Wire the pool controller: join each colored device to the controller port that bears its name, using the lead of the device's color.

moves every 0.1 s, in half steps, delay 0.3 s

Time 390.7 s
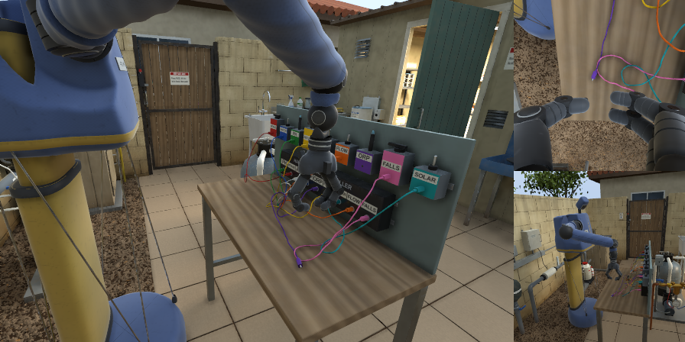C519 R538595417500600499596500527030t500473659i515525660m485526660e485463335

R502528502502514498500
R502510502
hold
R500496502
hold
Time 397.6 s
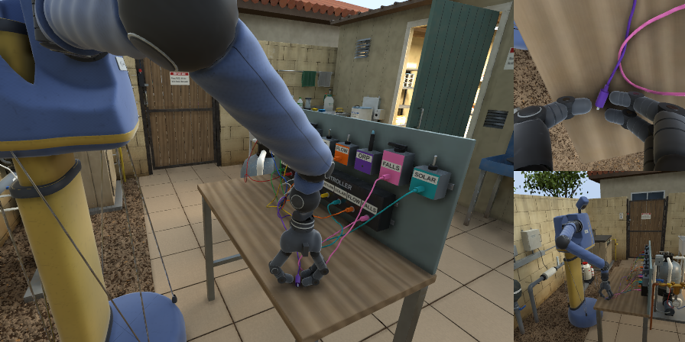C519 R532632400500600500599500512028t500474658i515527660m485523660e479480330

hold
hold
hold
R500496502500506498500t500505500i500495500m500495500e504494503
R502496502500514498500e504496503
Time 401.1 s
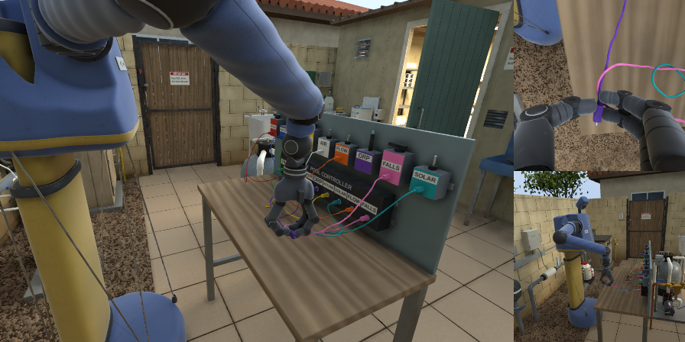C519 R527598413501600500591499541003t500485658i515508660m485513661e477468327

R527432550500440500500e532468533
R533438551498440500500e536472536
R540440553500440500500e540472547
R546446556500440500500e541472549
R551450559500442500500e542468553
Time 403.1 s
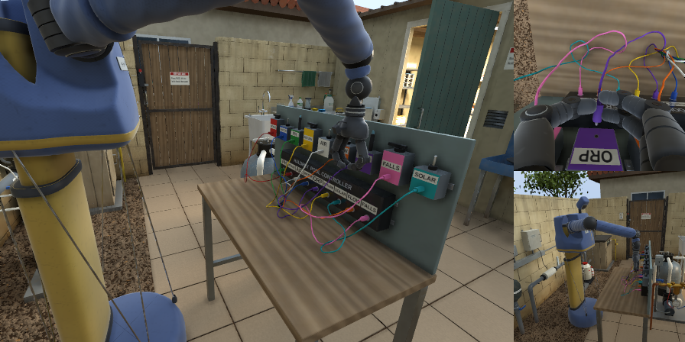C519 R579569461501600501456500590003t500485658i515508660m485513661e511446380

R503498505498498500500
R509502508498494500500
R516504511498492502500
R522506513500490502500
R522502513500492502500
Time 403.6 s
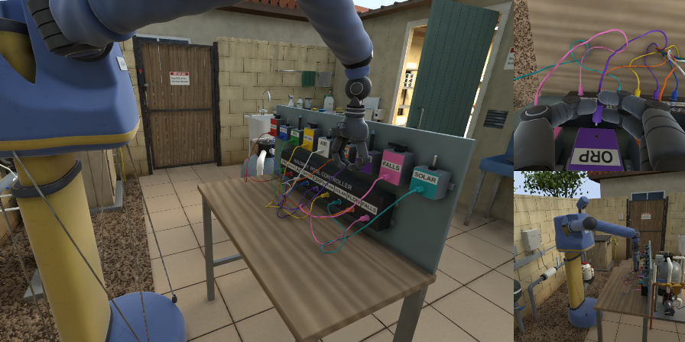C519 R580569461502600500454500589003t500485658i515508660m485513661e512446381

R516500509
R512496511
R509496508
R509494506
R507494505500498498500
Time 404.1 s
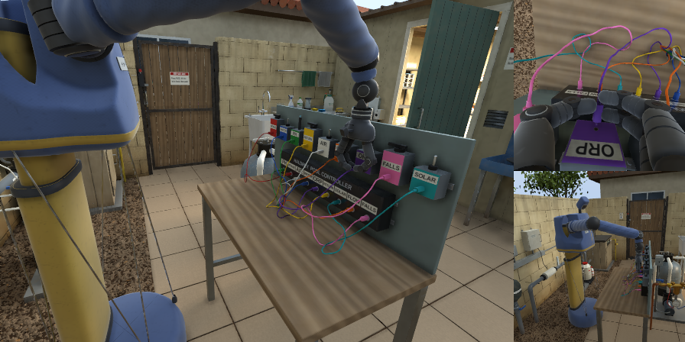C519 R586571464500600500450500586003t500485658i515508660m485513661e515447388

R505494505
R503494505
hold
hold
R509490508501500496500
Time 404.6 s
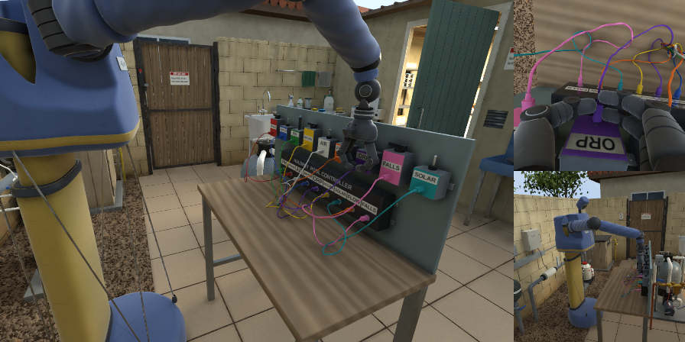C519 R587571464500600500449500586003t500485658i515507660m485513661e515448389

R514486511503500495500e501498504
R518486512503500495500e502496509
R520486514t500521487i500483490
hold
hold
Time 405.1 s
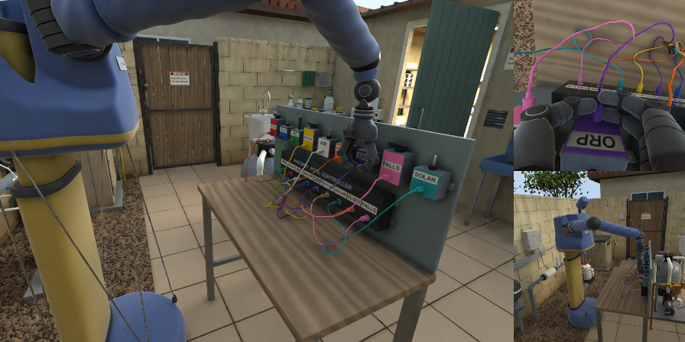C519 R588570464502600501449500586003t500485659i515508660m485514662e515447388

R511492508t500520486i500483490
R505494507t500513491i500491494m500487491
R499494504t500499499i500506499m500501496
R495496503500500500500t500490500i500516500m500511498
Rt500487501i500518501m500512498
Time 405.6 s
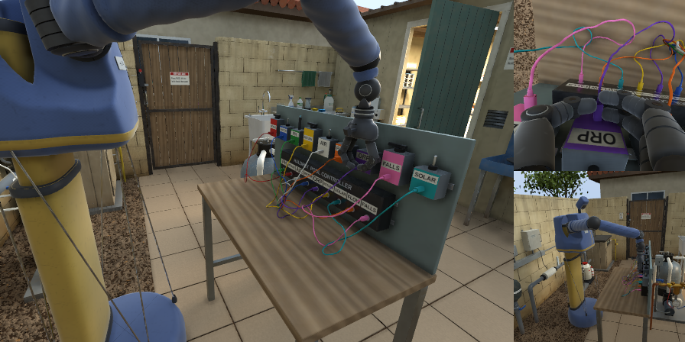C519 R588570465503600501449501586003t500485659i515508660m485514662e515447389

R493494503t500487502i500515502m500511500
R488480498t500495500i500506501m500505500
R481462492t500500499m500501500
R464442485
R444430477
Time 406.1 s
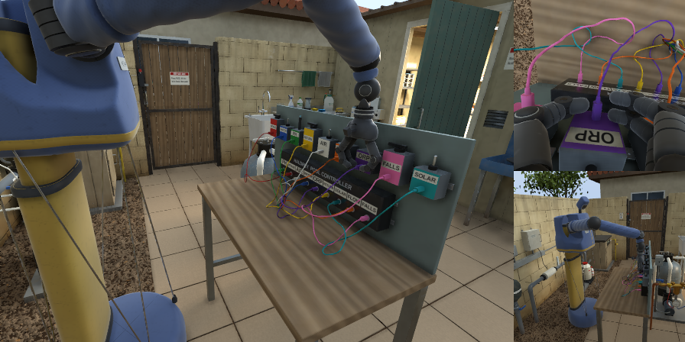C519 R588569465503600501449501586032t500471660i515526660m485526660e514446387

R420436472e467468438
R402452470500500500500e462478427
R393466477500500498500e460490425
R389474482503500496500e460498427
R386480488503500496500e459502429
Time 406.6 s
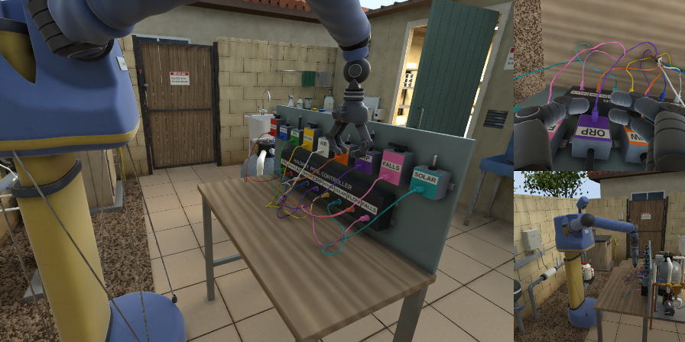C519 R569553457505600502449501586031t500473658i515526660m485526660e506438371

R384480489503500496500e460506435
R386482489503500496500e460508437
R392482491505500497500e459508441
R405486493504498499500
R424488495502498498500
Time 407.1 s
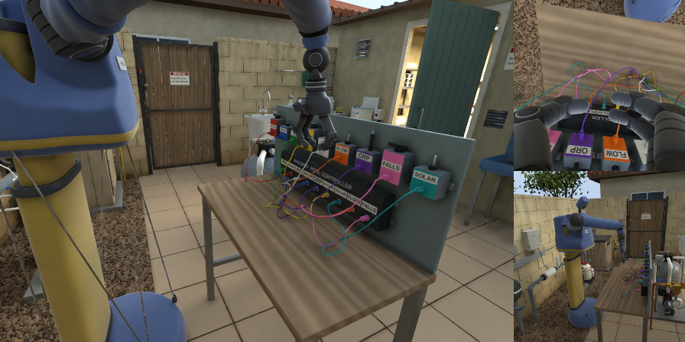C519 R542549454510599504449502586031t500473658i515526660m485526660e495438352

R447492498
R467496502
R483498503
hold
hold
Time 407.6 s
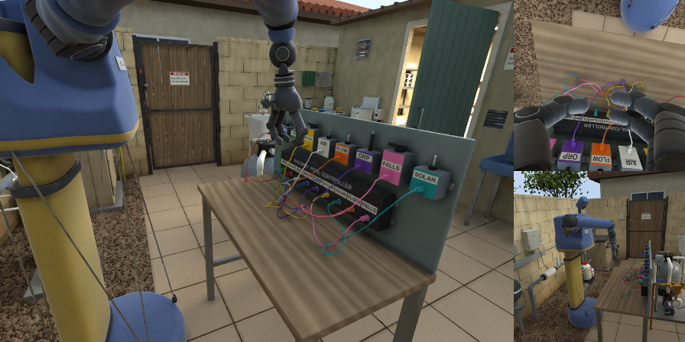C519 R525546452512599507448501586031t500473658i515526660m485526660e489439344

R498496500
hold
hold
hold
hold
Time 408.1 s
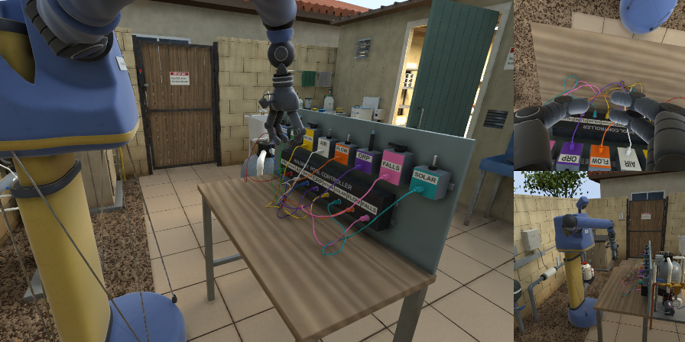C519 R525546451512599506448501586031t500473658i515526660m485526660e489439344

hold
hold
hold
hold
hold
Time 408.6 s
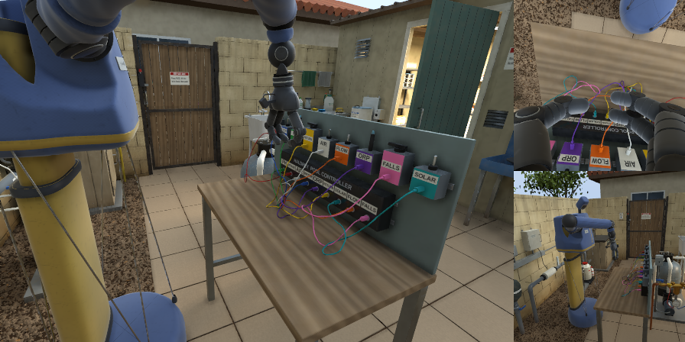C519 R525546452512599506448501586031t500473658i515526660m485526660e489439344

hold
hold
hold
hold
hold
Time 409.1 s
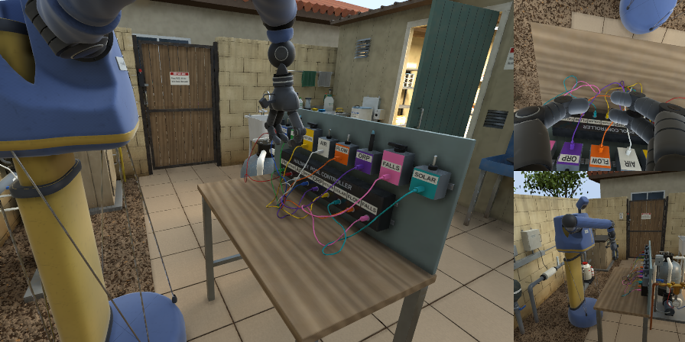C519 R525546452512599506448501586031t500473658i515526660m485526660e489439344

done
